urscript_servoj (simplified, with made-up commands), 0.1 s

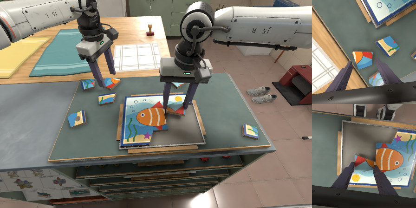R joints 99 32 -97 101 -82 82 -108, 449 -98 60, 0 7 -100, 6 100 7, 58. L joints 97 14 -104 48 -77 85 -82, 619 153 54, 1 0 -100, -91 41 0, 72. Torso joints 352. Base. Head -5 50. Camera 146 -6 437, 64 -5 -77, -8 -100 0
right: servoj([1.7256, 0.5538, -1.6985, 1.7653, -1.4283, 1.4370, -1.8822])
right: rq_move(139)
left: servoj([1.6968, 0.2403, -1.8191, 0.8299, -1.3388, 1.4918, -1.4262])
left: rq_move(112)
set_torso([0.352])
set_base([0.000, 0.000, 0.0000])
set_head([-0.0845, 0.8788])

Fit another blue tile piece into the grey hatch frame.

right: servoj([1.7124, 0.5521, -1.7047, 1.7609, -1.4403, 1.4268, -1.8818])
right: rq_move(143)
left: servoj([1.6898, 0.2377, -1.8201, 0.8279, -1.3410, 1.4856, -1.4253])
set_head([-0.0864, 0.8768])
